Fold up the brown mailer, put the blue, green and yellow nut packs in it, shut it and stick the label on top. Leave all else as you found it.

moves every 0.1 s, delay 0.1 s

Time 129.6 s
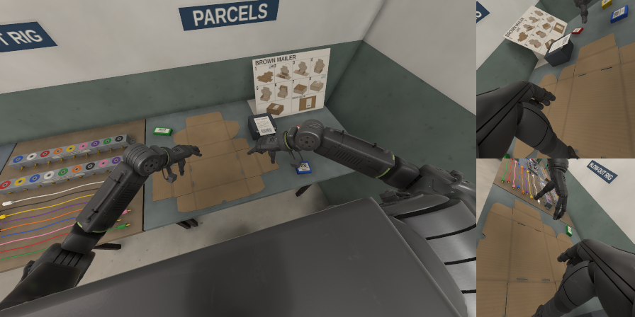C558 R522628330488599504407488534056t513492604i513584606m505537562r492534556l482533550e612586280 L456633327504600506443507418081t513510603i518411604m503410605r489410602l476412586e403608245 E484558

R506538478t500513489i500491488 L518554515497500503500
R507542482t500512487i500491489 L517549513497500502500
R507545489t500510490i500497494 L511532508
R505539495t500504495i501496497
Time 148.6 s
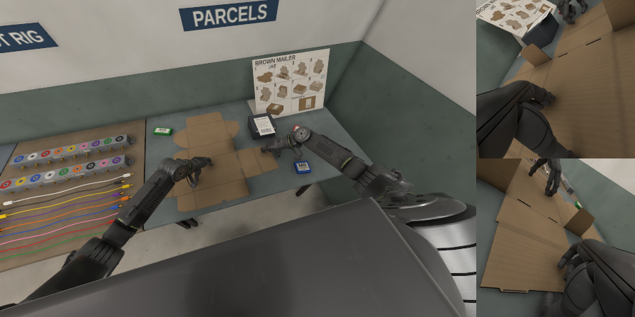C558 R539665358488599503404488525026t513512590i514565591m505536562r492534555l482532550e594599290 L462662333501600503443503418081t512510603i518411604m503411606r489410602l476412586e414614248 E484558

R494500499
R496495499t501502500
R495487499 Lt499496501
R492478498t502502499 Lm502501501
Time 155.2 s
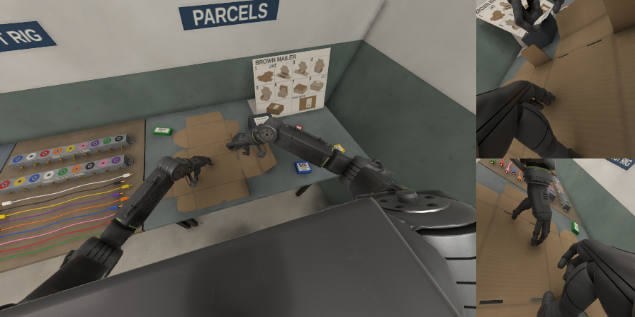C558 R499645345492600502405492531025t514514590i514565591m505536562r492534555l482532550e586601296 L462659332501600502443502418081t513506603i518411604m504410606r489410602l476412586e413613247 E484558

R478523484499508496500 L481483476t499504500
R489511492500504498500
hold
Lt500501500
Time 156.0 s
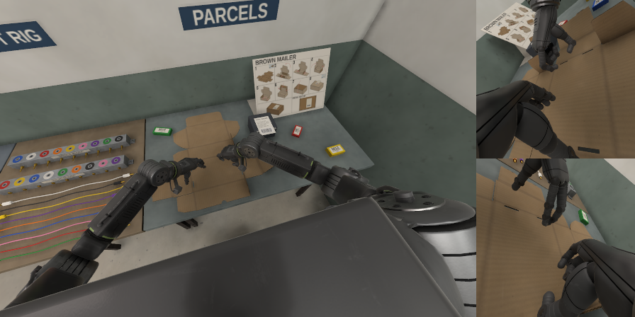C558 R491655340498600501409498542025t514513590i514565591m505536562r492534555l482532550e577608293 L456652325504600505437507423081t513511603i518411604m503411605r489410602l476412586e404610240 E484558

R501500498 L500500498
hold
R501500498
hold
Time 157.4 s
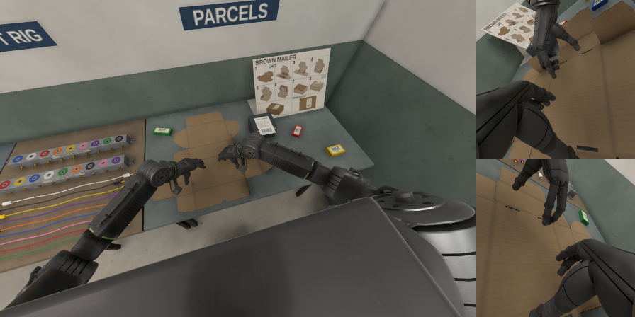C558 R491655340498600501409498542074t515493604i516587605m503572605r489562602l480550589e577608293 L456653325504600505437507423081t513511603i518411604m503411605r489410602l476412586e404610240 E484558

Ri501502500m500507500r500513498l500512496
Rl500507496
hold
Ri500501500
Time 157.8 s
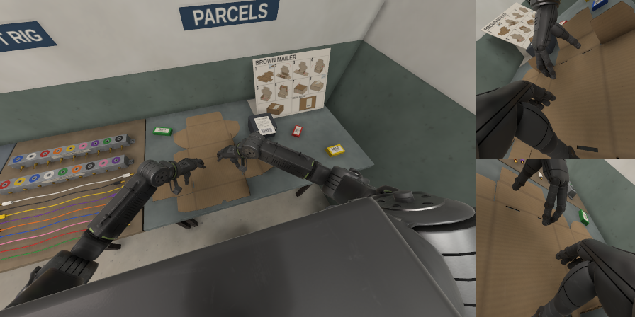C558 R491655340498600501409498542081t513489603i518588604m503590605r489589602l476585587e577608293 L456653325504600505437507423081t513511603i518411604m503411605r489410602l476412586e404610240 E484558

Li499500500m500504500r500501500
Li498500500m500521497r500515501l500505502
Li496500500m501543482r500540492l503528506
Li496500500m502545462r502553467l506550491
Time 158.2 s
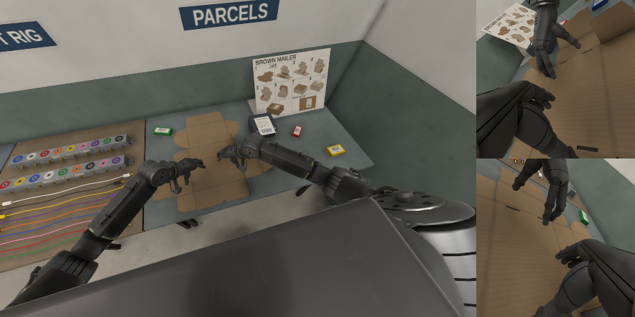C558 R491655340498600501409498542081t513489603i518589604m503590605r489590602l477585587e577608293 L456653325504600505437507423080t513511603i516411604m503425604r489420603l477416588e404610240 E484558

Lm502529465r502538454l506547467
Ll502526462
Ll501505474
Lm500500495l500499492
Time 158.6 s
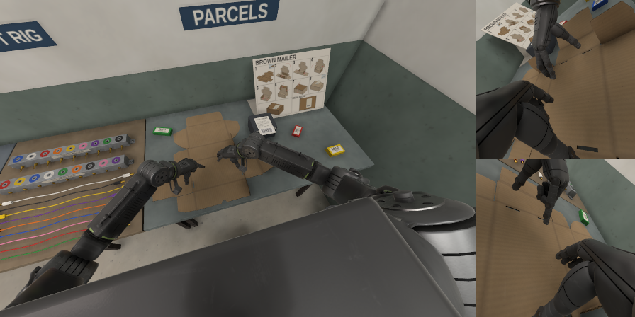C558 R491655340498600501409498542081t513489603i518589604m503590605r489590602l477585587e577608293 L456653325504600505437507423060t513511603i513412604m505463567r491467558l482468556e404610240 E484558

Lr500500499l501500498
Lr500499499l501500498
hold
hold
Ll500499499
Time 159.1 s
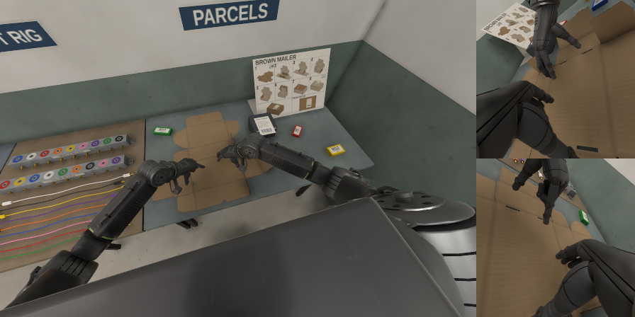C558 R491655340498600501409498542081t513489603i518589604m503590605r489590602l476586587e577608293 L456653325504600505437507423060t513511603i513412604m505463562r491466555l482467550e404610240 E484558

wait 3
R500501499t500509501i500493501m500495499r500495500l500496502 L497501493t500496501i500505501
R500503499t500515501i500487501m500490499r500490500l500491504 L493502487501500499500t500491501i500510497
R500504499t500515501i500486501m500488500r500488500l500489504 L490503481t500489496i500512491
R500505499t500513500i500488500m500487500r500488500l500488502 L488504480t500487490i500509488
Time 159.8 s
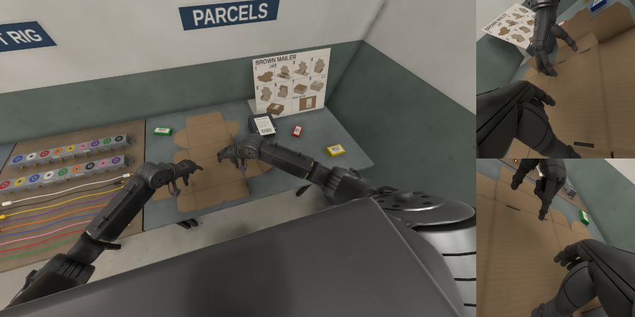C558 R491655340498600501409498542068t513500604i518579605m503583605r489582602l477578591e577608293 L454653323505600506437507423049t513504604i513422605m505463562r491466555l482467550e403609238 E484558

R500505499t500506500i500489500m500487501r500488500l500495500 L489503480t500488487i500509489
R501505499t500506500i500496500m500489500r500489500 L489504480501501499500t500490490i500503494
R501505499t500505500i500496500m500495500r500495500l500499499 L489504480t500496495i500504497
R501505499t500505500m500500499r500497500l500498500 L489504480501500499500t500497498i500503499
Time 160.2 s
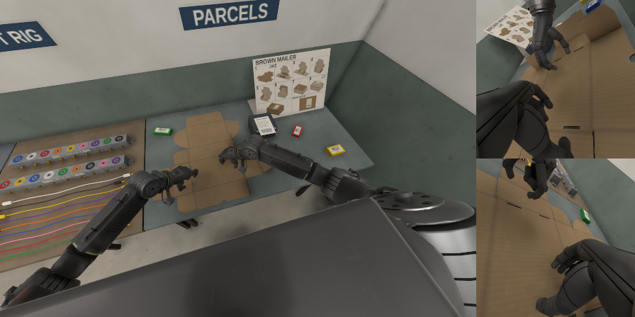C558 R491657340498600501409498542046t513510604i518568606m503568605r489568602l477570592e577609293 L451654316506600507436509423029t513489592i513431592m505463562r491466555l482467550e399607232 E484558

R500505499t501516498i499490499m500497500 L490504480t500498499
R500505499t500501500i500498500m500499500 L490503480t500494499i501507499m500500498r500500498l500500499
R500505499i500501500m500498500 L489504480501500500500t500499500i500501500m500501500r500501500l500501500
R500505499 L489504480i500499500
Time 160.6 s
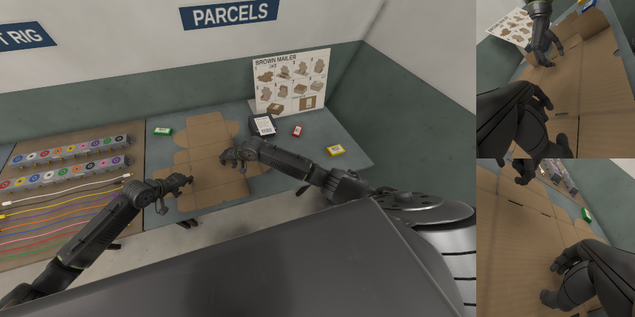C558 R491659340498600501409498542034t513518604i517563605m503566605r489567602l477568592e577609293 L447656310507600508437510423023t513485590i514437591m505463562r491466555l482467549e395605225 E484558

R500507499 L489504481501500499500m500500501r500500501l500500501
R501509499 L489504480
R501510499 L490503481501500499500
R501510499 L490503482
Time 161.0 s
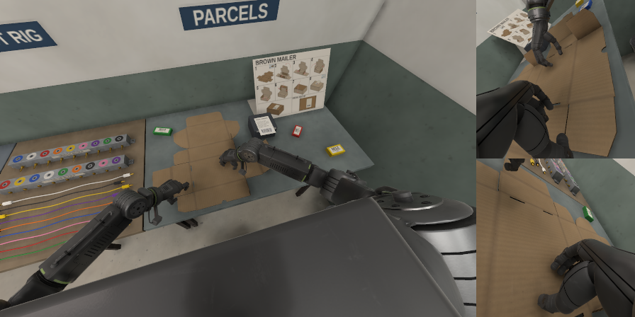C558 R491661340498600501409498542040t513513604i518565605m503566605r489566602l477568592e576609292 L443657304507599509437511423025t513487591i513435591m505463562r491466555l482467550e392601219 E484558

R501510499 L493503487
hold
hold
Rt501500501
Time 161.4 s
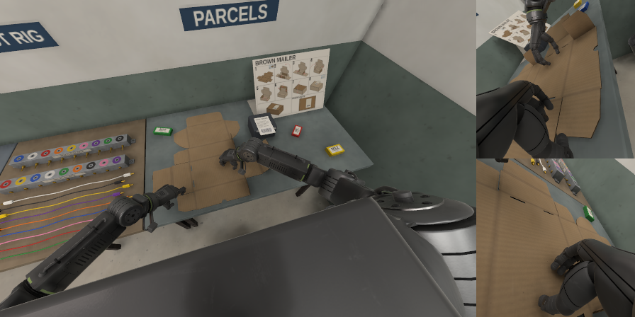C558 R491662341499600501409499542040t512513604i518565605m503566605r489566602l477568592e575610294 L441658300508599510437512423025t513487591i513435591m505463562r491466556l482467550e389597217 E484558

Ri500501500
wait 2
Rt501500501
L501500502
L501500503
hold
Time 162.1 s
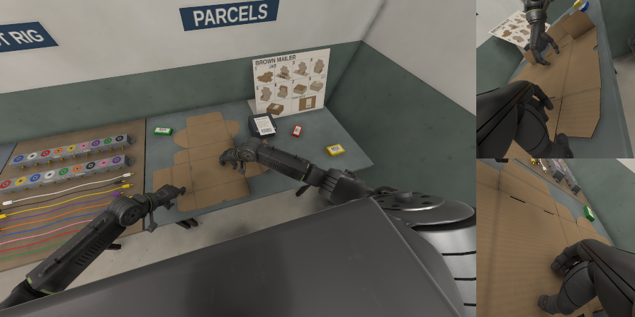C558 R491662341499600500409499542040t512513604i518565605m503566605r489566602l477568592e575610294 L441658301508599509437512423025t513487591i513435591m505463562r491466556l482467550e389597217 E484558

Ri500501500
Rt502500501
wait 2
L500505500
Rt501500501 L500512500
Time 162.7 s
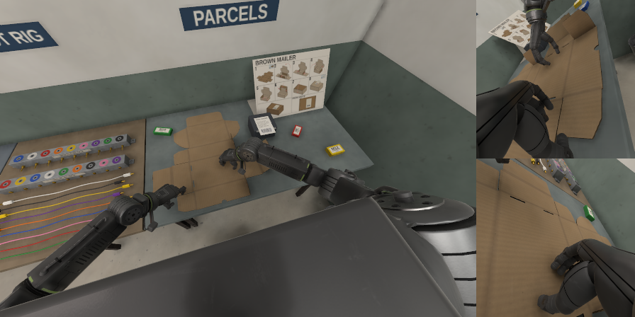C558 R491662341499600500409499542040t513513604i518566605m503566605r489566602l477568592e575610294 L441658301508599509437512423025t513487591i513435591m505463562r491466556l482467550e389598217 E484558

L500519500
L501522501
L503517502
L507509502
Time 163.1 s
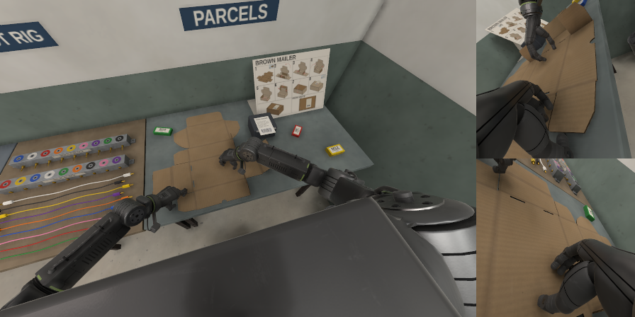C558 R491662341500600500409499542040t512513605i518566605m503566605r489566602l477568592e575610294 L441664301508599509437512424025t513487591i513435591m505463562r491466556l482467550e391599217 E484558

L509502503
Rt502500501 L510502503
L508501503
L506500502
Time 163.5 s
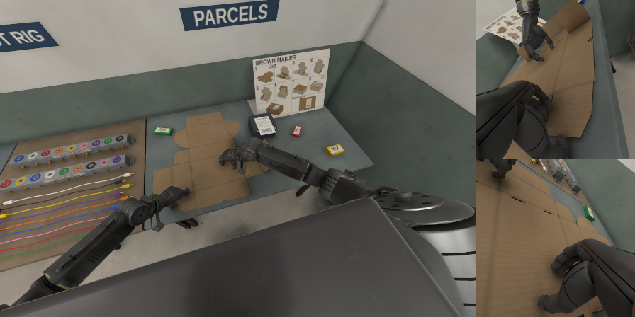C558 R491662341500600501409499542041t512513605i518566605m503566605r489566602l477568592e575610294 L443665302507599509437512423026t511488591i513435591m505463562r491466556l482467550e393601218 E484558

L505495502t504499500
Rt503501501 L506487503
L509475504500496499500t505498499
L515466506500492499500t505496498
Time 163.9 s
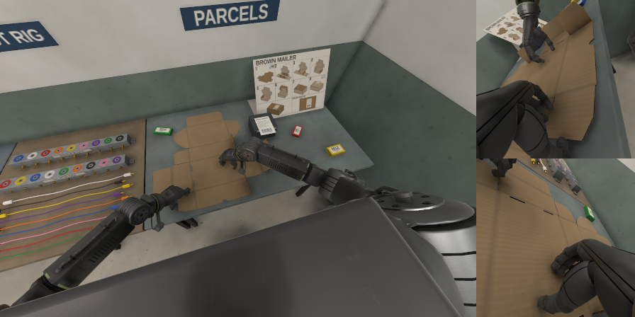C558 R491661341500600500409500542042t512512605i518566605m503566605r489566602l477568592e576609294 L444662302507599509437512423028t511490592i513435591m505463562r491466556l482467550e393601218 E484558

Rt503502500 L524464509500489499500
L532466512501488500500t503495498
Rt505504500 L536474513501489500500t499500500
L540483514500489500500
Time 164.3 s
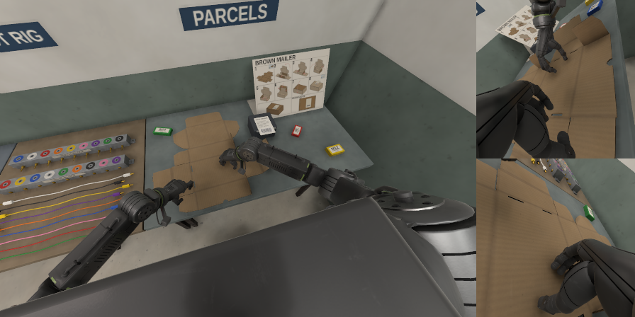C558 R491662341500600500409500542042t512512605i518566605m503566605r489566602l477568592e575609294 L451652304507599510446512417024t516485590i513435591m505463562r491466556l482467550e396605217 E484558

Rt505503500 L542497514500489500500t498502500
L542509514500489500500t499501500
Rt505504500 L538522512500488500500
L532531510500488500500
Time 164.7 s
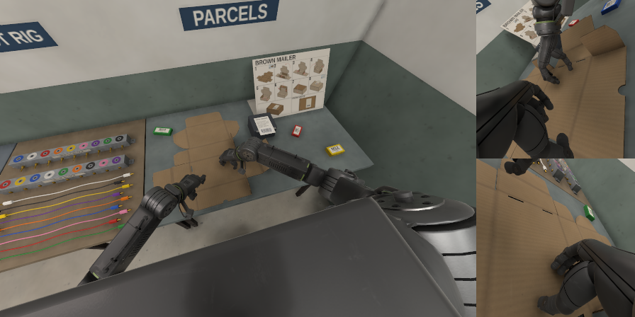C558 R491662341500600500409500542042t512512604i518566605m503566605r489566602l477568592e575609294 L464651309506599511457512411025t514487590i513435591m505463562r491466556l482467550e410616221 E484558

Ri500499500 L523536507500491500500
Rt505505500 L515536504500494500500
L507525503
L502514501
